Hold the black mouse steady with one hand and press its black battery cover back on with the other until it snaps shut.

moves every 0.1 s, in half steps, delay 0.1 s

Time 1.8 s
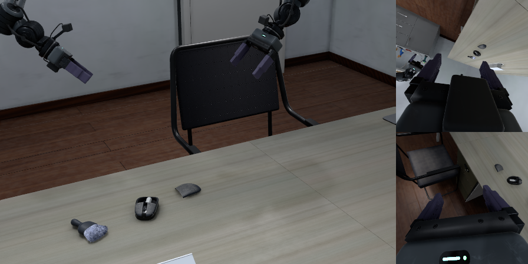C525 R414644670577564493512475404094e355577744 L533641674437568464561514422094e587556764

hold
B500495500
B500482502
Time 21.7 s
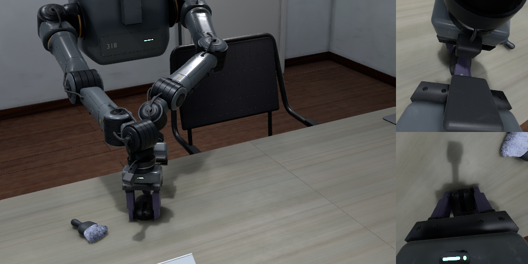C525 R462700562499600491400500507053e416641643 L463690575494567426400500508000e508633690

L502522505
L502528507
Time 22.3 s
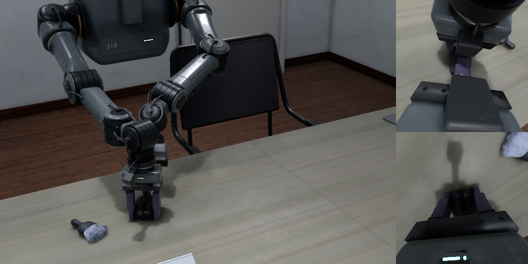C525 R462700562499600491400500507053e416641643 L463691575494565425400500508000e509634690

L499492502
L501486498
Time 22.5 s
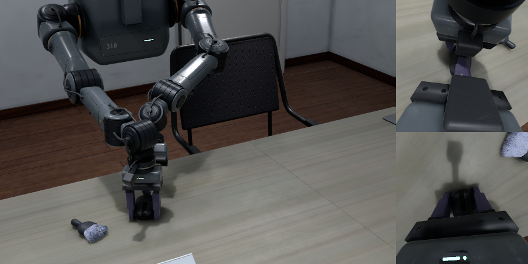C525 R462700562499600491400500507053e416640643 L463690575494567426400500508000e509633690

L501484496
L501490498
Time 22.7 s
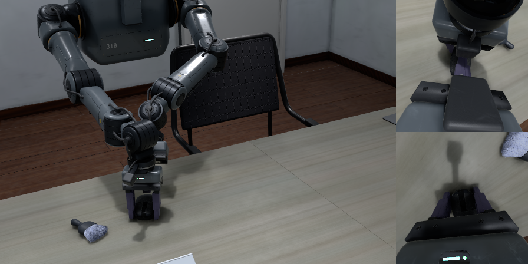C525 R462700562499600491400500507053e416640643 L463688574494567426400500508000e509632690

hold
hold
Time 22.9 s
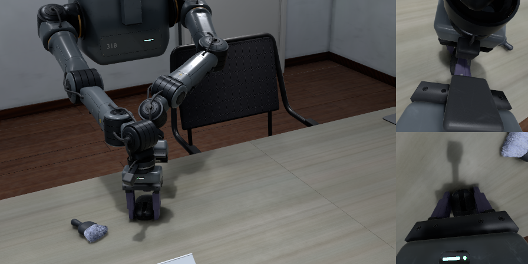C525 R462700562499600491400500507053e416640643 L463688574494567426400500508000e509632690

hold
R500500500500500500522
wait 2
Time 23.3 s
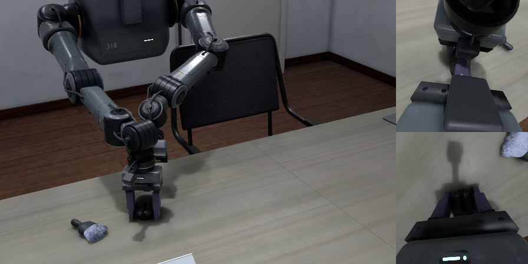C525 R462700562499600491400500507053e416640643 L463688574494567426400500508000e509632690

hold
hold
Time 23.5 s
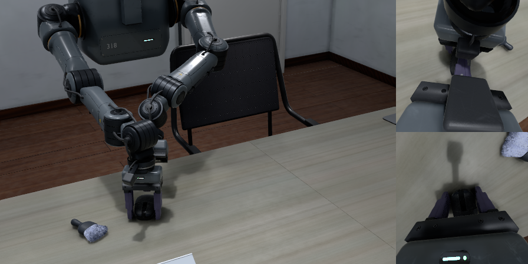C525 R462700562499600491400500507067e416640643 L463688574494567426400500508000e509632690

hold
R499492502 L504494506500500500540
